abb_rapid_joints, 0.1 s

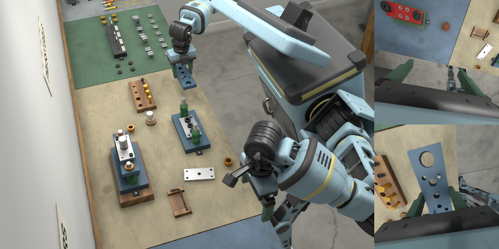R joints 106 90 -87 131 -91 89 -51, 328 -409 981, 0 0 -100, -100 -3 0, 58. L joints 145 72 -93 109 112 -115 42, 376 397 1205, 0 0 -100, 0 -100 0, 110. Torso joints 459. Base. Camera 679 897 2060, -18 -67 -72, -95 30 -4
T_ROB_R: MoveAbsJ [105.8,90.2,-87.2,130.7,-91.2,88.8,-51.5], vmax, fine, tool0;
T_ROB_R: g_MoveTo 57.9;
T_ROB_L: MoveAbsJ [145.4,71.9,-92.6,108.9,112.0,-115.3,41.8], vmax, fine, tool0;
T_ROB_L: g_MoveTo 110.0;
Set_torso [458.6];
Set_base [0.0,0.0,0.0];

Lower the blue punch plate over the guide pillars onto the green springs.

T_ROB_R: MoveAbsJ [117.3,82.7,-88.8,132.3,-84.0,95.5,-41.6], vmax, fine, tool0;
T_ROB_R: g_MoveTo 47.8;
T_ROB_L: MoveAbsJ [145.6,72.0,-92.5,108.9,112.0,-115.4,41.7], vmax, fine, tool0;
Set_torso [457.6];
Set_base [0.0,-0.1,0.0];
